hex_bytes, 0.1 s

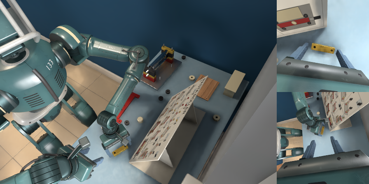R -197 672 251, 28 82 50, 83 5 -55, 50. L -150 926 377, 12 98 -17, -85 1 -53, 94. Base. Camera 950, -5 80 60, 100 7 0

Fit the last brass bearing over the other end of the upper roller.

8008008008008008008AD7FE7FE80A800800800248800800800
